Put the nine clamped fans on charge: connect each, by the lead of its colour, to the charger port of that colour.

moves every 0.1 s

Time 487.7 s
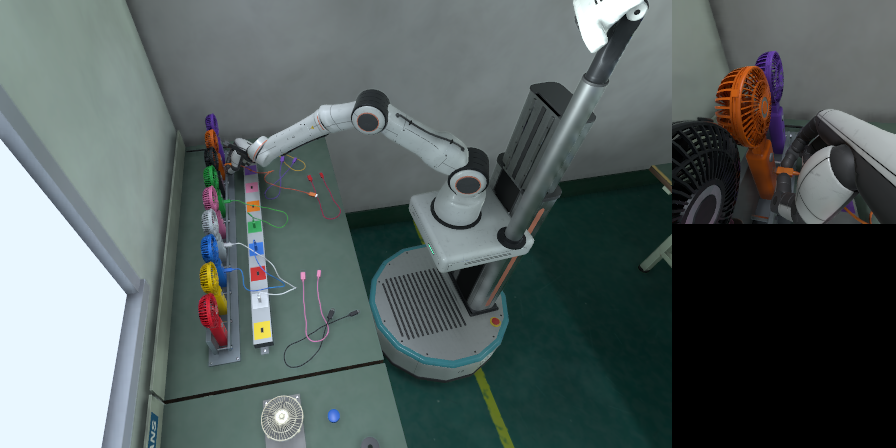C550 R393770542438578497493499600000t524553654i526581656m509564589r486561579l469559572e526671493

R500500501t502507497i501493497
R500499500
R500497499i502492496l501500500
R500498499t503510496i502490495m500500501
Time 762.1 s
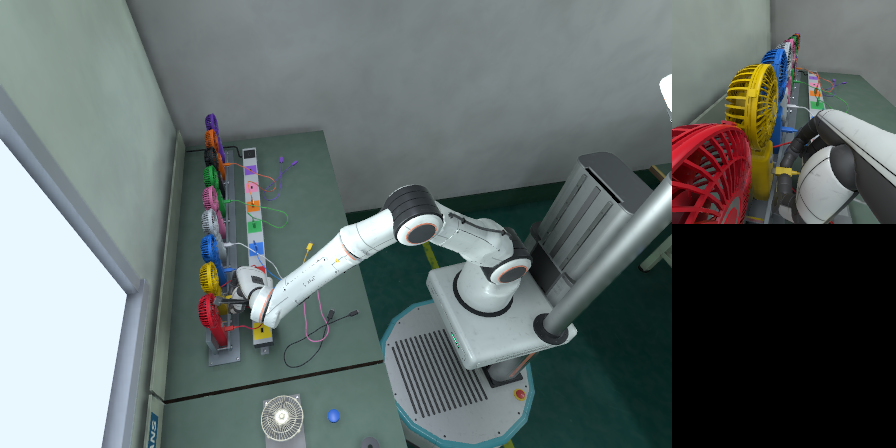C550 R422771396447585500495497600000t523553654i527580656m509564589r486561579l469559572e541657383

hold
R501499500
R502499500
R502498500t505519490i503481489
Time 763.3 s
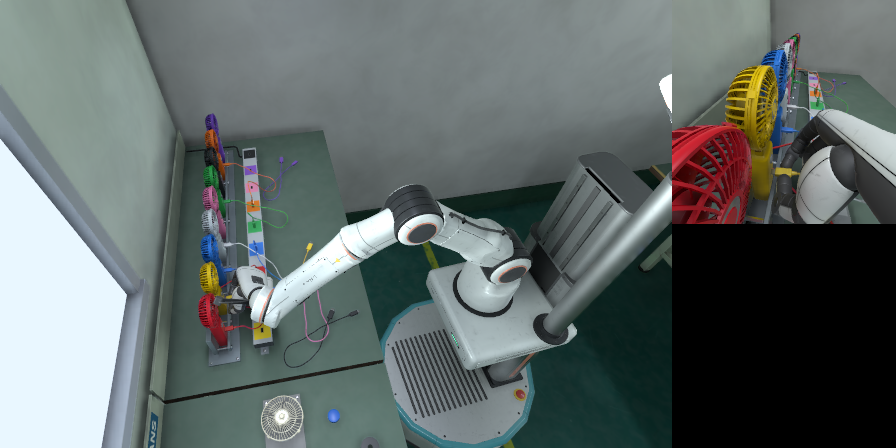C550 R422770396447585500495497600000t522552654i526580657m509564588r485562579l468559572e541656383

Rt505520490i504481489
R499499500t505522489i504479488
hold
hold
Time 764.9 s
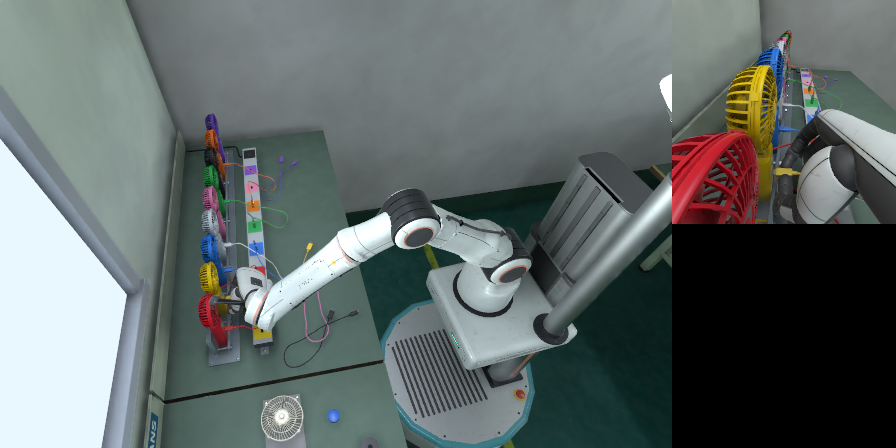C550 R421771396448585503503499600000t521553654i526580656m509565587r486562578l468560571e540658381

Rt506519491i504482490m500499501r500499501l501499501
R499499500t506521489i504480488
Rt506523488i505478487m500500501
hold
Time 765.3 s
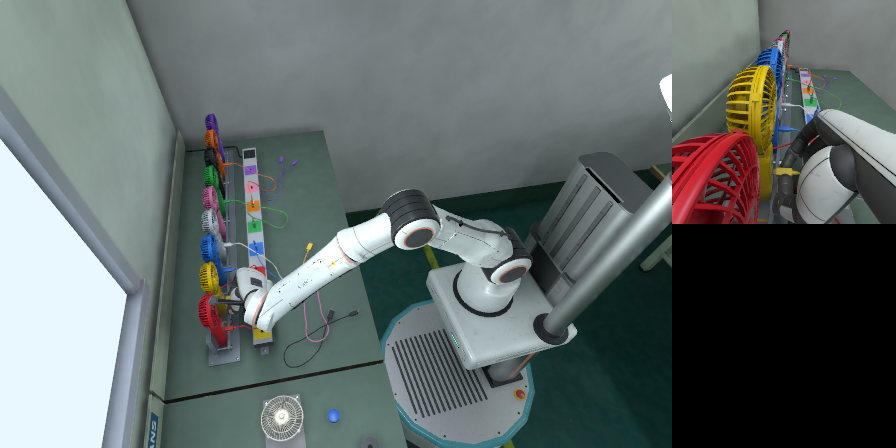C550 R421770396448585503504499600000t521553654i526580656m509564588r486561579l468559572e540658381

hold
R498499500500501500500t507524488i505477486
R497499500t507525487i505476485
R497499499
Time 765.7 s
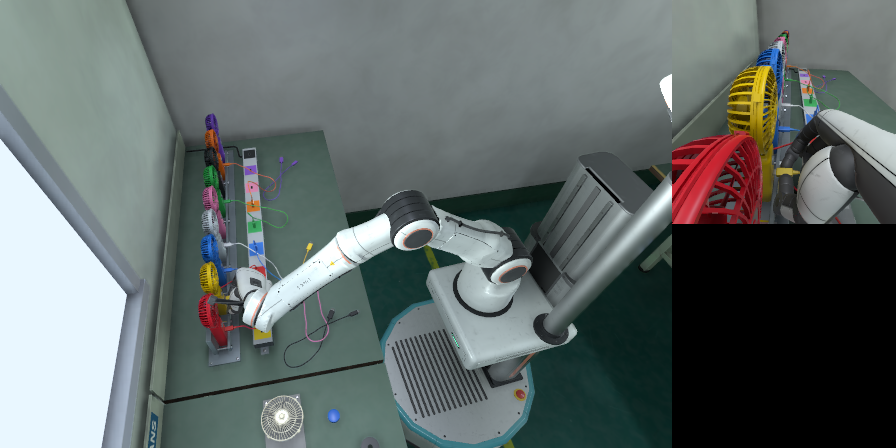C550 R421770396448585503505499600000t520554654i526580656m509564589r486561579l468559572e539659381

R496499499500501500500
R495499498
R495499497500501500500
R496499498
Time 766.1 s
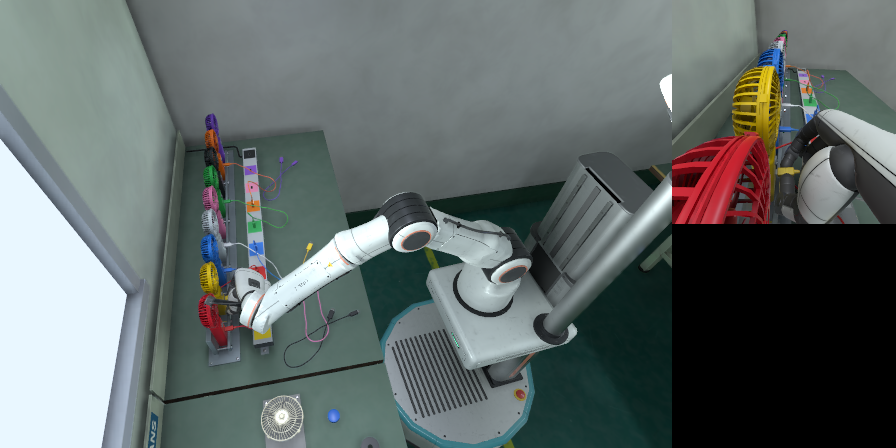C550 R420770396448585504506499600000t519555653i526580657m509564589r486561579l468559572e538660381

R496499498
hold
hold
hold
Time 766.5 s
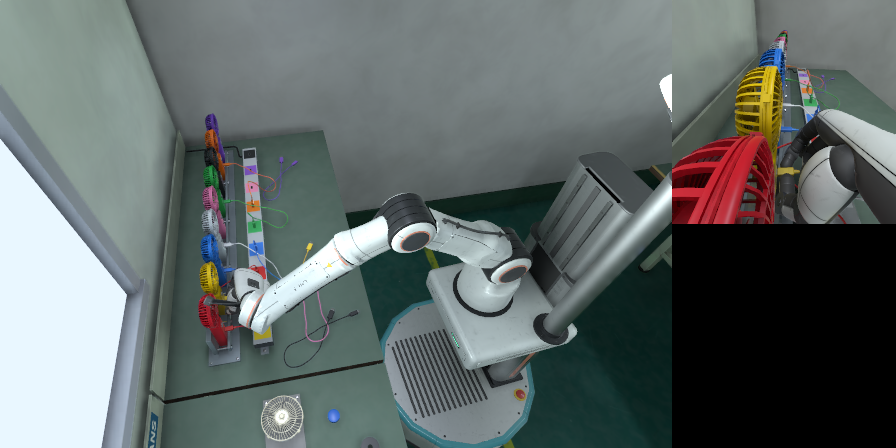C550 R420771396448585504506499600000t519555653i526580657m509564589r486561579l468559572e538661381

R497499497
R496499497
R496499497t508522489i504476486
R496499496
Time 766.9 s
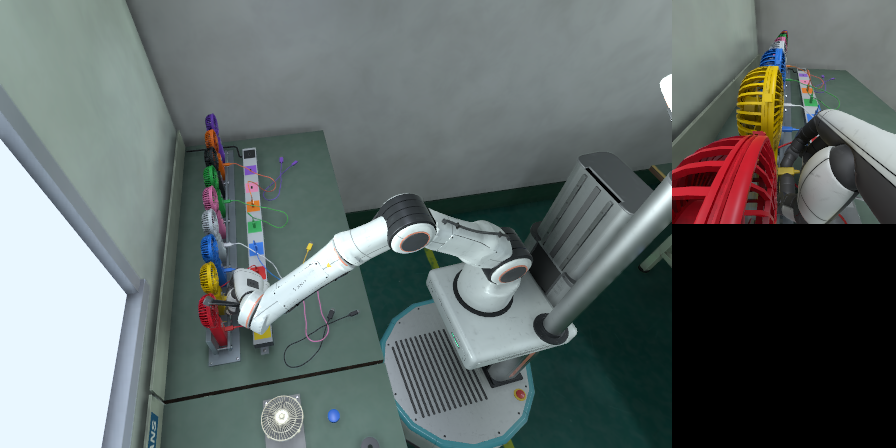C550 R419771396448585504506499600000t519555653i527580657m509564589r486561579l468559572e538661381

R495499496500500500500
hold
hold
Rt509520490i504477486
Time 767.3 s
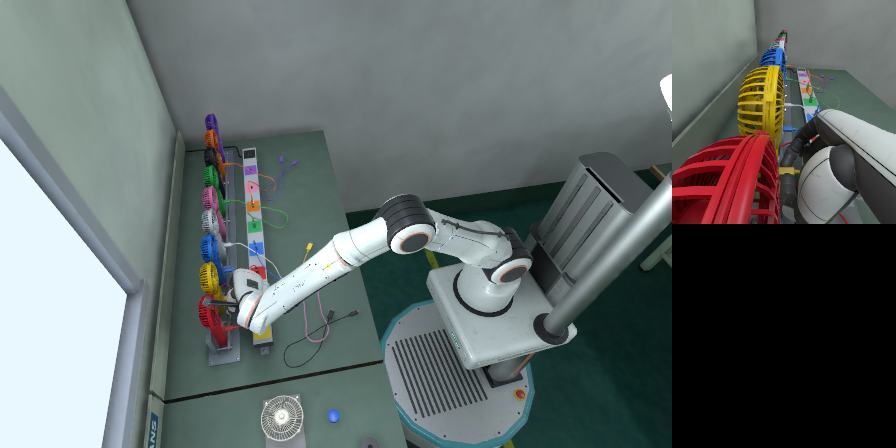C550 R419771396448585505507499600000t519555652i527580657m509564589r486561579l468559572e538661380

hold
hold
hold
R498498497t508518491i504480488m500499502r500500501l501499501
R500498497t507507497i502491494m500498507r500500504l502498505
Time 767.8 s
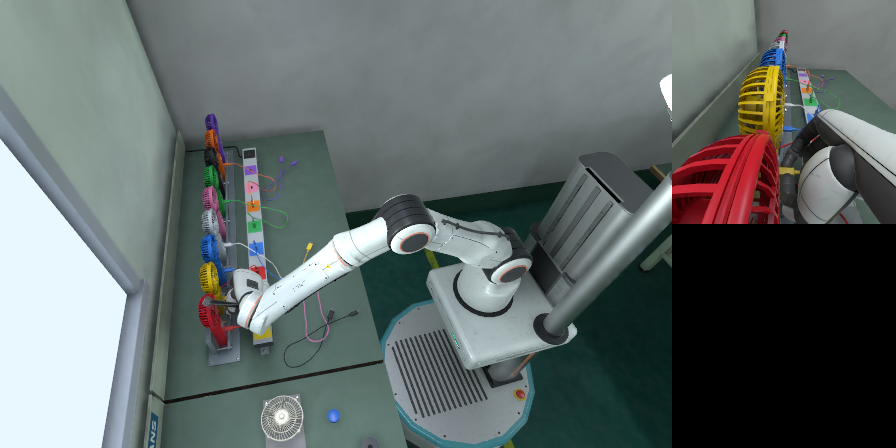C550 R419771395448585505507499600000t519555653i526580657m509564589r486561579l468559572e538661380

Rt506494501i500503499m500501510r500497510l502497509
R500498498t504490502i498508500m500499513r500496512l501498507
R500497498t504489502i499507500m500499510l500499505
R501496498t503489503i498506500l500499504
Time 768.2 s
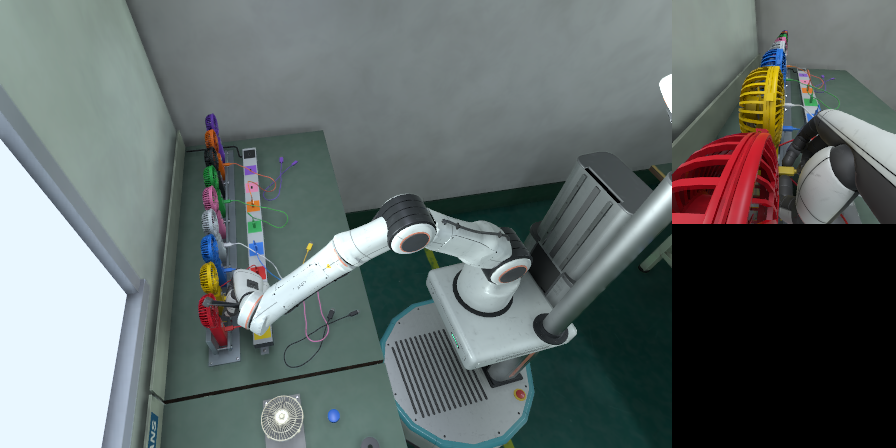C550 R419770395448585504506499600005t522549653i525588657m509562603r486557591l470556580e538661380

R501495499t504491503i499501500r500500502l500500505
R502492499i500499500l501500505
R505486499t504495502r500500501l501500502
R510482499t503499501
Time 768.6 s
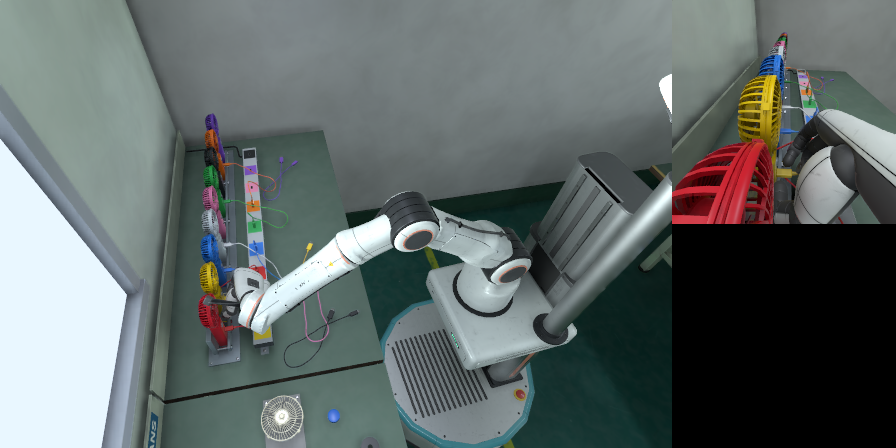C550 R420768395448585504506499600013t525541656i525589657m509562605r486557593l470556586e540658380

R519480500t499503499l500500499
R527478501t498505499
R534481503
R535485505
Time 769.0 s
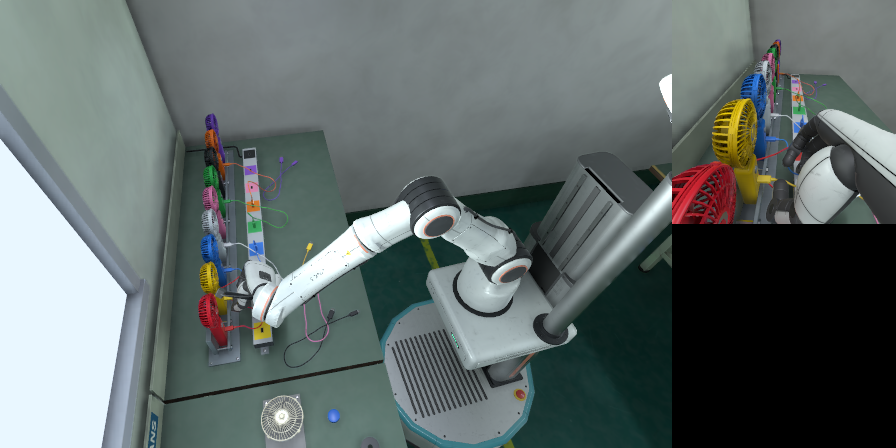C550 R431758395447585504506499600010t525544655i525589657m509562605r486557594l470556585e549648382

R523492504
hold
hold
hold
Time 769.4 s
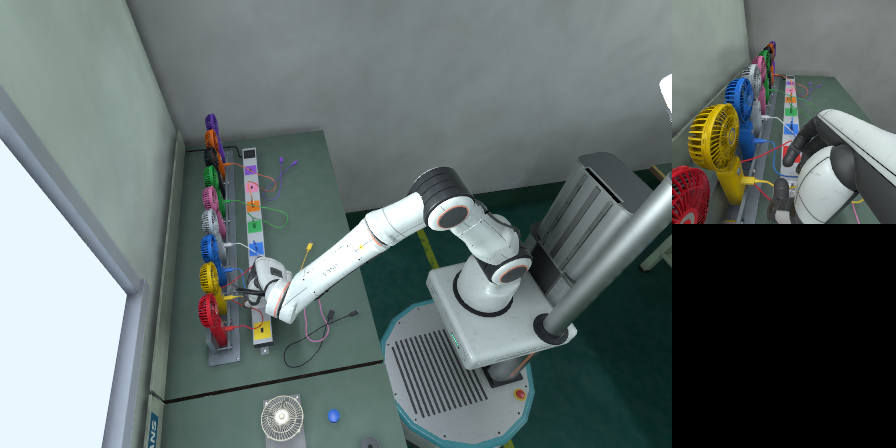C550 R437757396448585504506499600009t524545655i525589657m509562605r486557594l470556585e553645383

R504490505
R508482512500499499500t500501499i500497499r500500499l501500499
R515482523501496497500i500499500r500500501
R520490531503493494500t500501499i500497499r500500499
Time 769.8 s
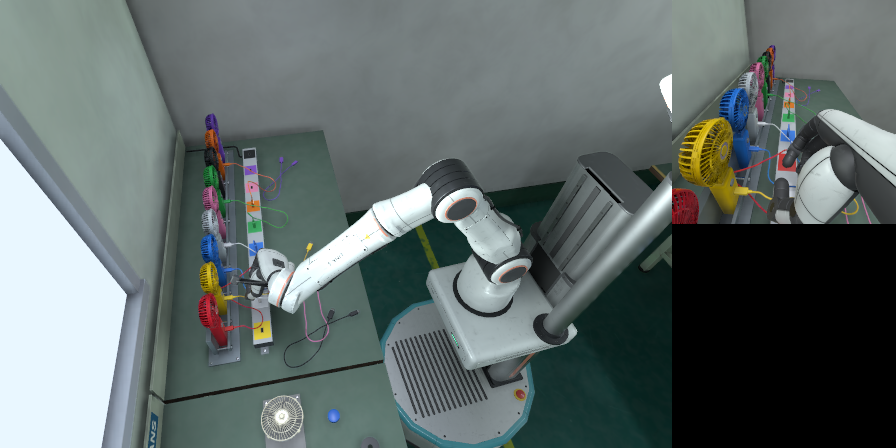C550 R440751401449586504504498600008t525546654i525587656m509562605r486557593l470556584e558640386

R520495532505490491500t500500501i500501500r500500501
R518499530507488490500
R517502528507487490500
R517503527507487490500
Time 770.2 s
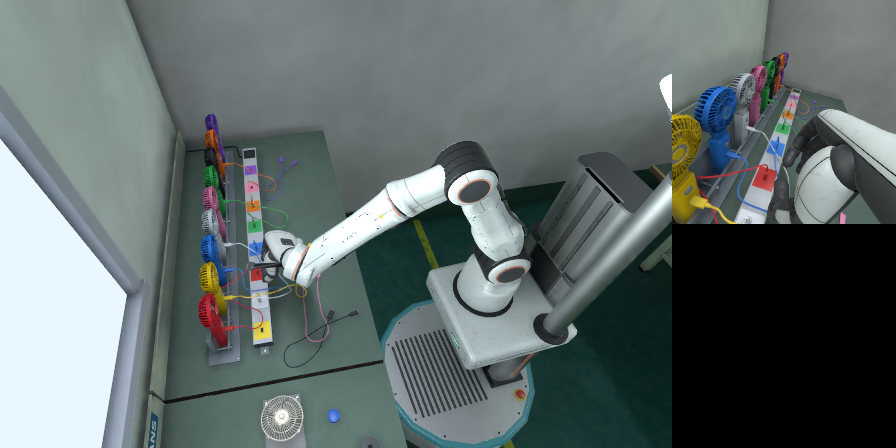C550 R449751414462592503485490598008t525546655i525588656m509562605r486557594l470556584e565636392

R517503526507487490500
R516504526507488490500
R516506526506488490500
R516507526507487489500
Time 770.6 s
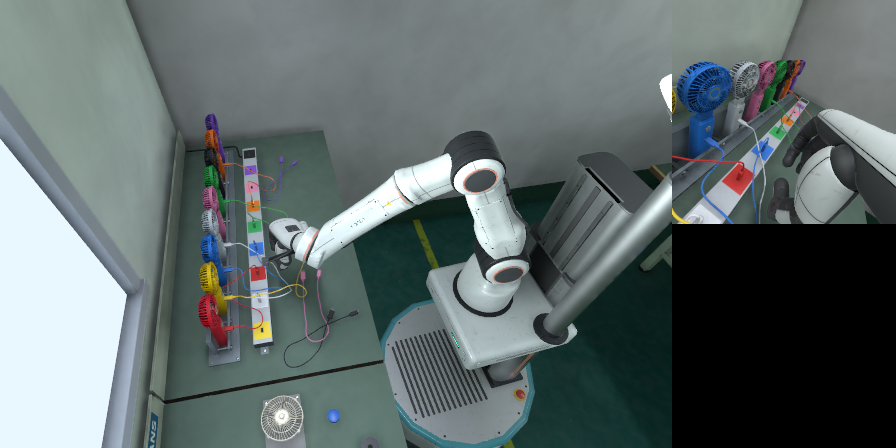C550 R456754426476597506463485592008t525546655i525588656m509562605r486557594l470556584e569633397

R516507525507487490500
R516508525507487490500
R516508525507488490500
R516509525507488490500
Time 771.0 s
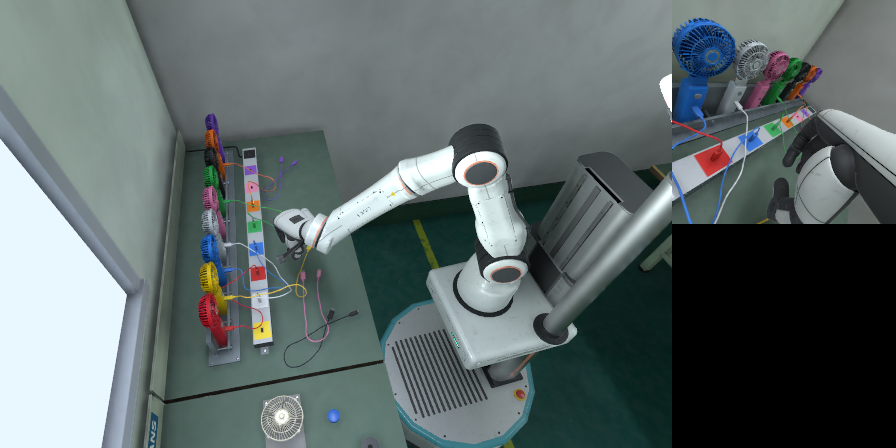C550 R463758438490599513443483580008t525546655i525588656m509562605r486557594l470556584e571633401

R515510524506487490500
R515511523506487490500
R515512523507487490500
R514513523507488490500
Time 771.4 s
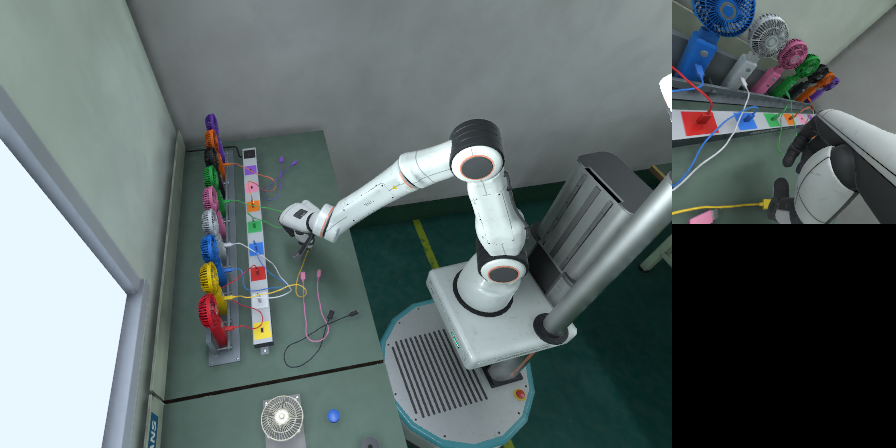C550 R470763449502597522425487565008t525546655i525588657m509562605r486557594l470556584e571633404

R515516523507487490500
R515518523506488491500
R515521522504491493500
R513523520503494496500
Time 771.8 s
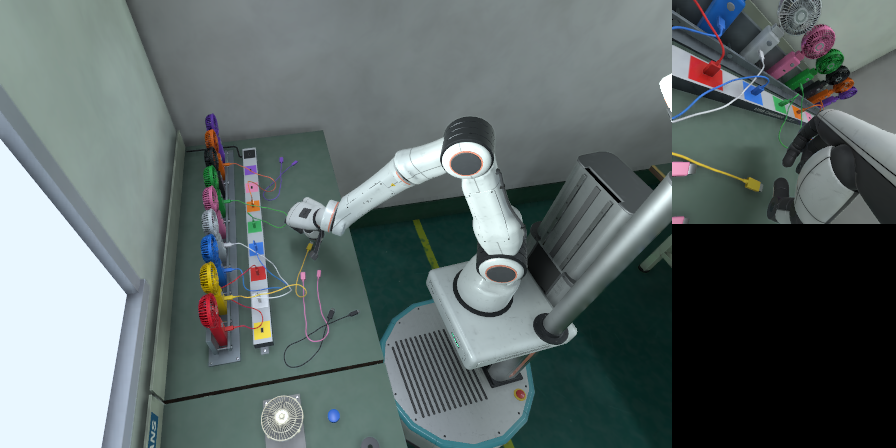C550 R477771460511594532413493549008t525546655i525588657m509562605r486557594l470556584e568635409

R509521514
R505517507501500500500
R503509502
R501502500
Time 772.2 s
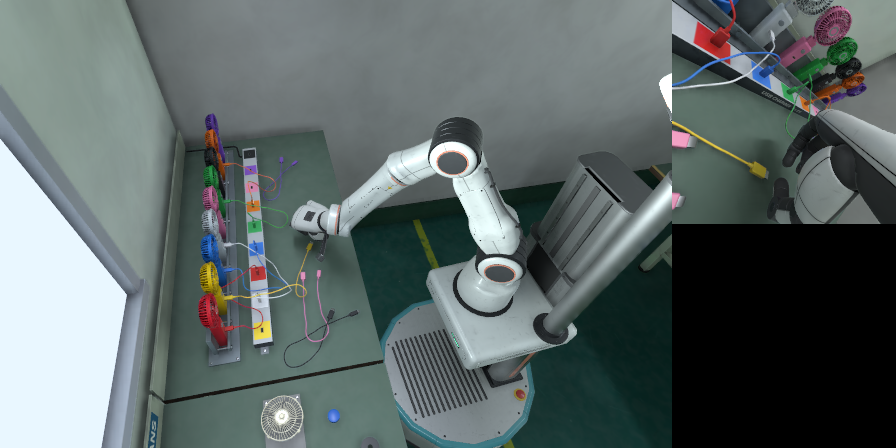C550 R480779464512594533412494547008t525546655i525588657m509562605r486557594l470556584e564637412

hold
hold
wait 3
R500499499
hold
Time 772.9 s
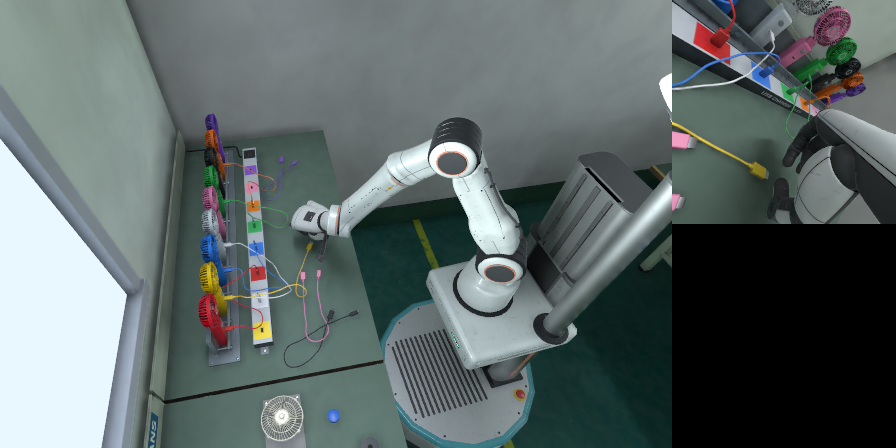C550 R479779464511594533412494548008t525546655i525588657m509562605r486557594l470556584e564637412

hold
hold
R500502493
R498505486499500499500
R497506484
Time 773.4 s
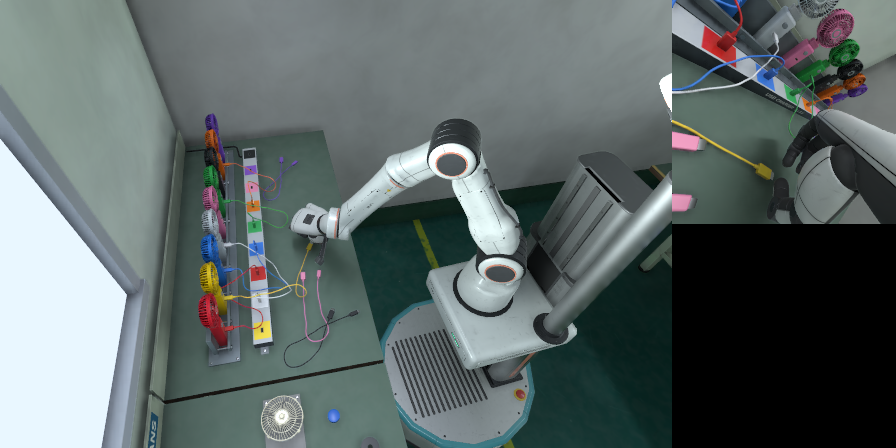C550 R479780461512594533412494548008t525546655i525588657m509562605r486557594l470556584e563638411

R497506485
R498508489
R499510493
R500508497
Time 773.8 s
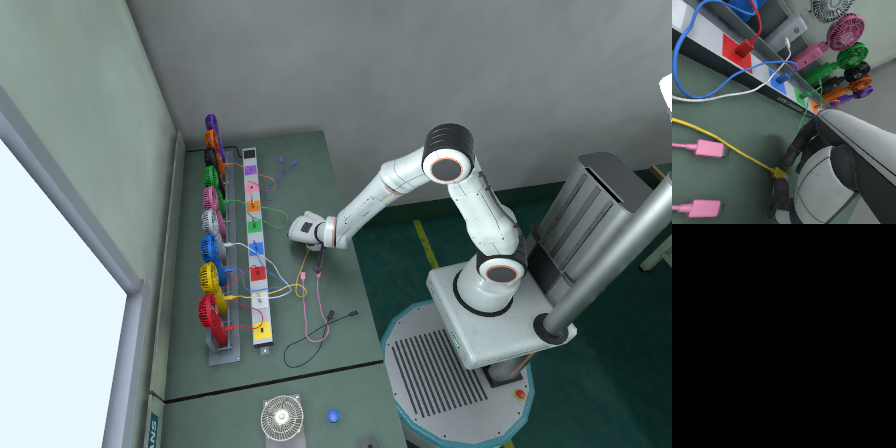C550 R478784456512594533412495548008t525546655i525588656m509562605r486557594l470556584e559640410

R500504499
R501502500
hold
Rt500499500
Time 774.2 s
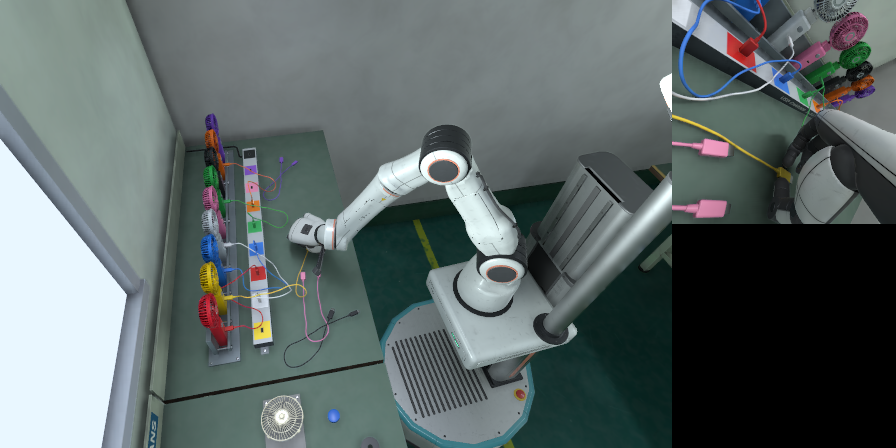C550 R478785456512594533412495547008t524546654i525588657m509562605r486557594l470556584e559640410

hold
Rt500504500i500495500
hold
Ri501495500
Rt501503500i501495500
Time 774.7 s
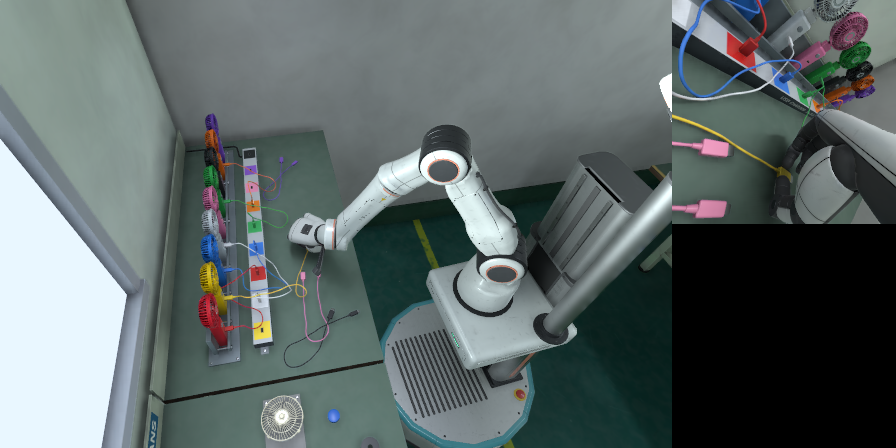C550 R477785456512594533412495548003t524549654i525584657m509562605r486557594l470556584e559640410

Rt500498500
Rt501499499i500499499r500500499
Rt500500499i500499499m500500496r500501496l500501497
Rt500504499i500498499r500500496l500500496
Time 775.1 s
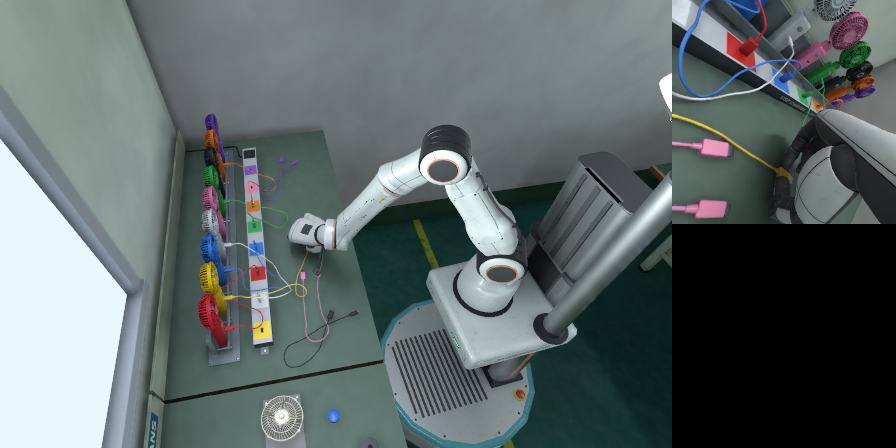C550 R477785456512594533412495548003t524548654i526583656m509562603r486557592l470556582e559640410

R501498500t500503500m500500495r500500496l500500496
R501494500m500500496r500501496l500501497
R501489500m500500496
R501485500
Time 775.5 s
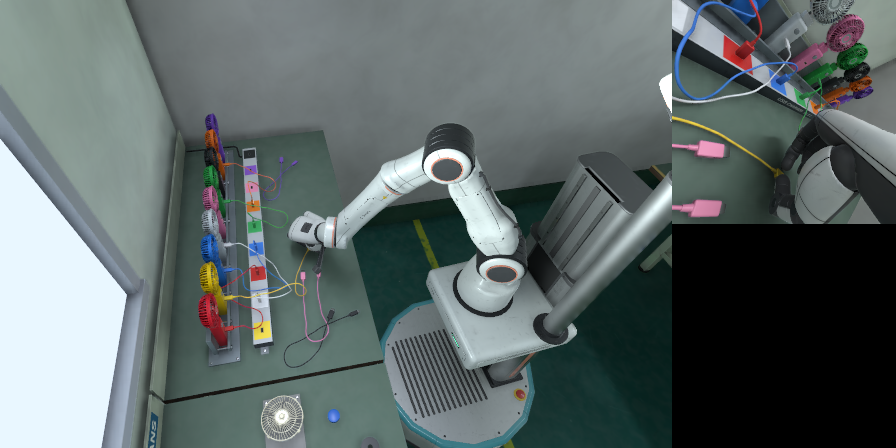C550 R478782456512594533412495548000t524551654i526581656m509562598r486558587l470557579e560639409

R500487500t500501500i500499500r499501499l501500499
Ri500499500
Rt500504501i500496501m499500509r500499507l500498506
R501499500
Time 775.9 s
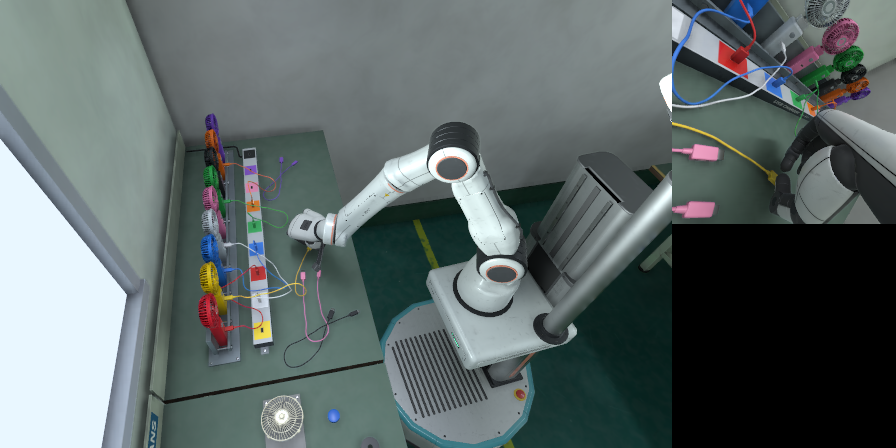C550 R477780456512594533412495548000t525553655i526579657m509561602r486557590l470556582e562638409

Rt500504500i501496500r500499506
Rt500504500i501496500m500501502
R501494499t500504500
R500488497t500504500l501500500
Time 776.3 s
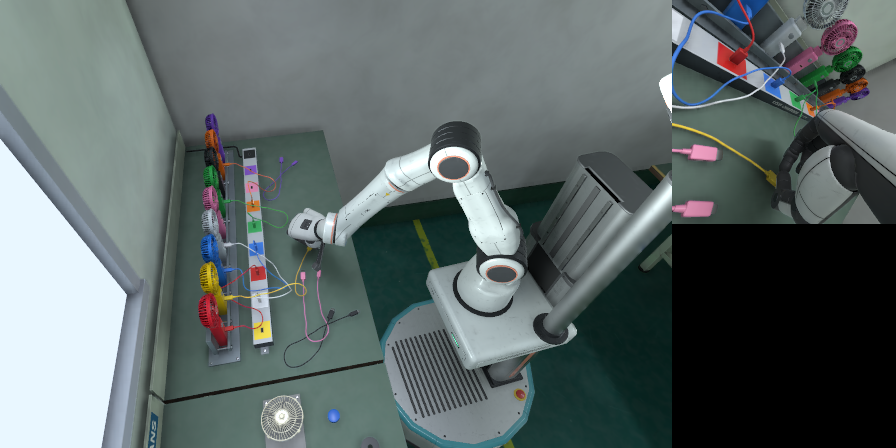C550 R478779455512594533412495548000t524557655i527576658m509562605r486557594l469555584e563637409

R500490497t500502499i500497498m500500499r500500499l501500499
Ri500496498m500500496r500500496l501501497
Rt500502498m500499495l501500496
R501499501t500502499m500500497r500500497l501500497
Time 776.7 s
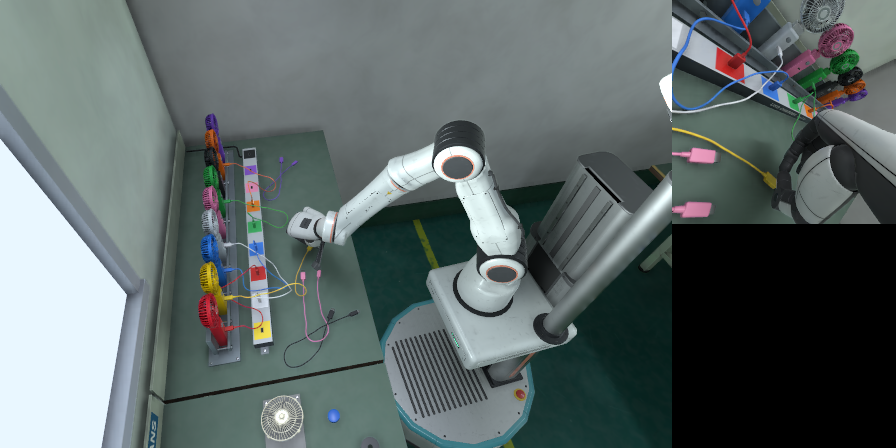C550 R477777455512594533412495548000t524557655i526574657m509561601r486557590l470556581e565636408

R502496505t500498499i500502499m500499500r500500499l501500500
R504494511t500492500i499509499m500500503r500500502l500500502
R505499516t500489501i498513500r500500503
R506505517500501500500t500491500m500501503r500500503l500500503
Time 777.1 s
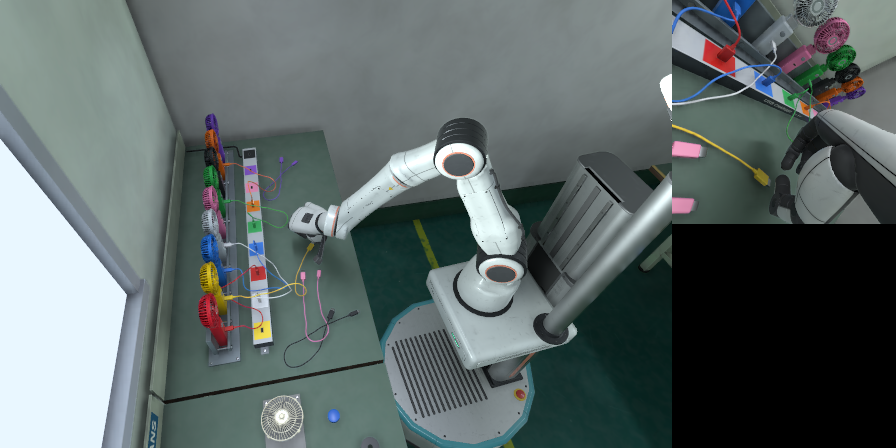C550 R478776459512594533412495548000t524550655i526582656m509561604r486557592l470555582e566636410

R505509513t500495500
R503508508500500500500
hold
hold
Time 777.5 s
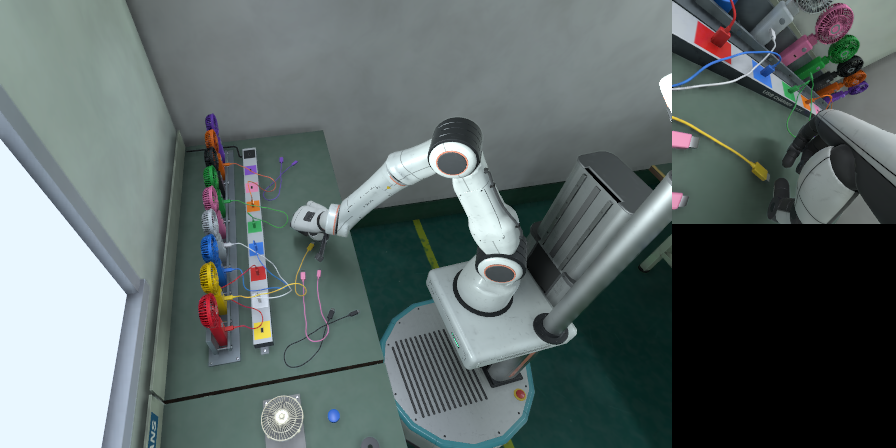C550 R480779463513594532413495548008t524545655i525588657m509562605r486557593l470556584e564638412

R500499499
hold
R500500498
R499502493500499499500
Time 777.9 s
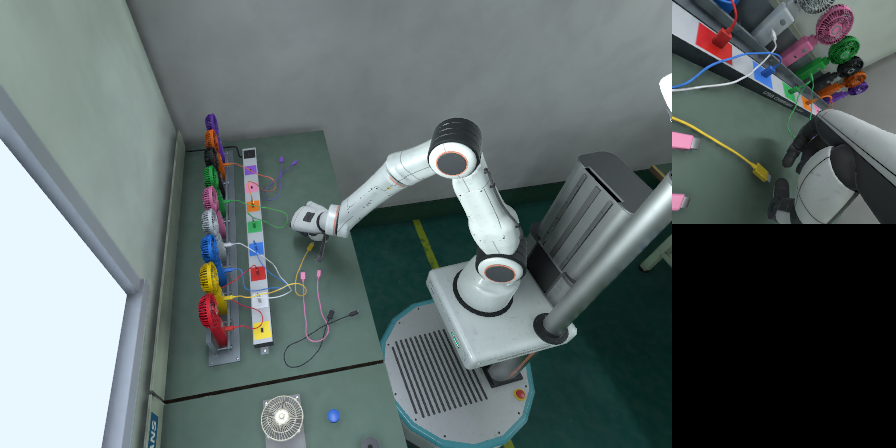C550 R479780463513594532412496548008t524545655i525588657m509562605r486557593l470556584e564638412

R498504488499497498500
R498505486499496498500
R498505487499497499500
R498508490
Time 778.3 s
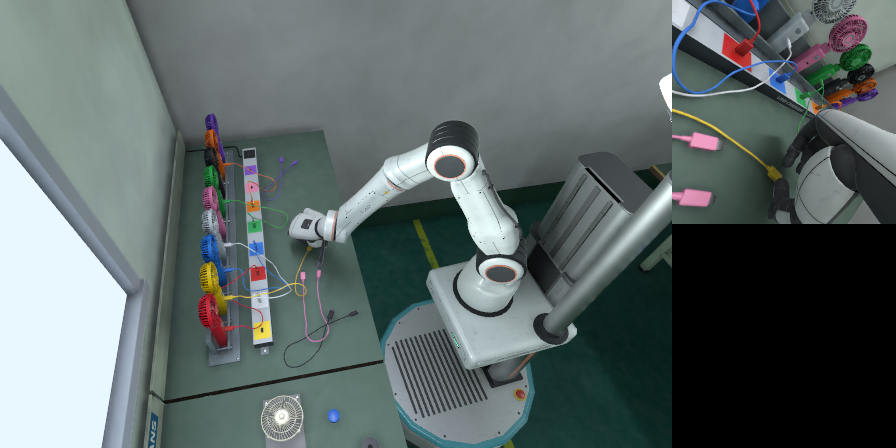C550 R478782457514594532410498544008t524545655i525588657m509562605r486557593l470556584e562638410

R498510494
R499508497
R500504499
hold
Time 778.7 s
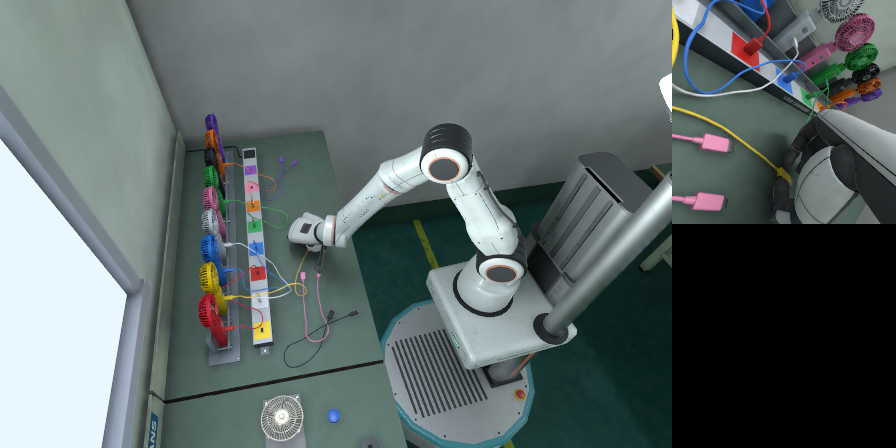C550 R478785456514594532410498544008t524545655i525587657m509562605r486557593l470556584e559640410

hold
Ri500501500
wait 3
Rt500504500i500497500
Rt500505500i500495500
hold
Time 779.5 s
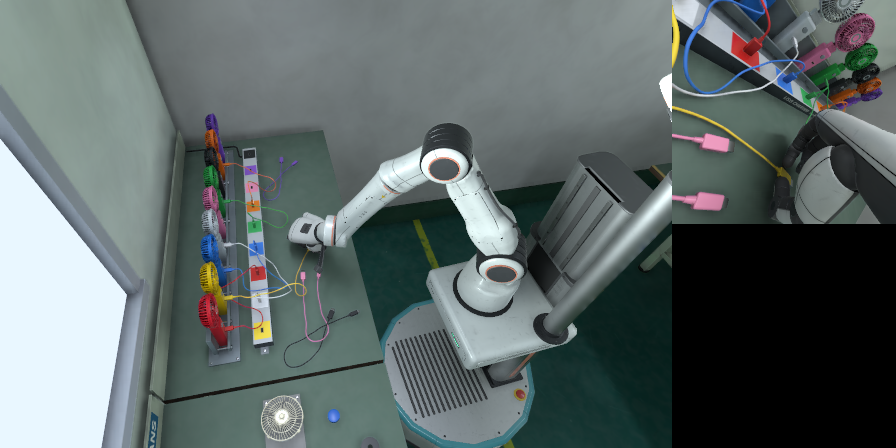C550 R478785456514594532410498544005t524548654i525586656m509562605r486557593l470556584e559640410

Rt500503500i500495500
Rt500498500i500495500
Rt500499499i500499499
Rt501501498i501498498m500500496r500501496l500501497
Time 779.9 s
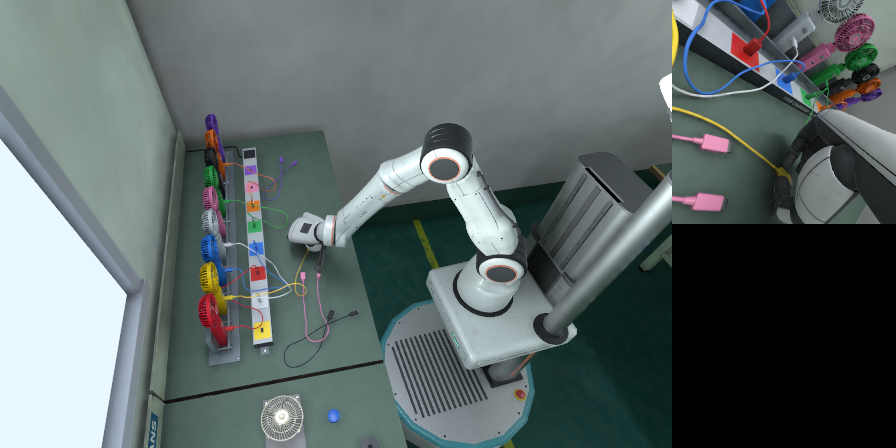C550 R478785456514594532410498544003t524548655i525583657m509562605r486557593l470556584e559640410

Ri500499499r500500496l501500496
Rt500504499i500498500m500500495r500500496l501501496
Rt500503500m500500495r500500496l501501497
Rr500500496l500501497
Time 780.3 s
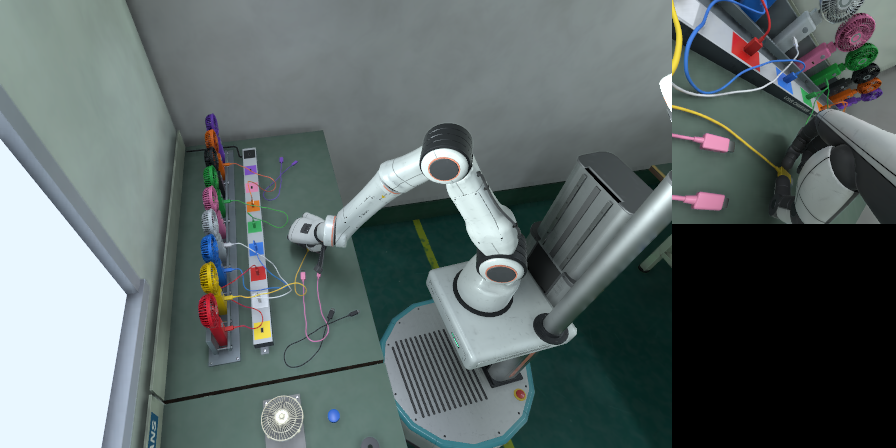C550 R478785456514594532410498544002t524549654i526582656m509562599r486557588l470557580e559640410

Rt501503499m500500496r500501496l500501497
Rm500500496r499501497l500501497
Ri501498499m500501496
R501496500r499502498
